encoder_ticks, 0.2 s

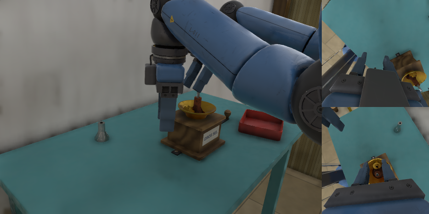R joints -15 14 90 31 -94 112, 510 19 193, 2 53 -85, 100 -3 0, 37. L joints -3 -6 117 0 -111 62, 387 201 173, 0 0 -100, 86 -52 0, 50. Torso joints 816. Base. Camera -11 501 391, 76 -55 -36, -57 -82 5
1874,2211,3075,2396,983,3325,37,2018,1978,3384,2051,782,2750,50,816,0,0,2048

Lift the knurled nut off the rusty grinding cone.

1873,2207,3048,2395,1012,3308,37,2018,1978,3385,2050,783,2750,50,816,0,0,2048
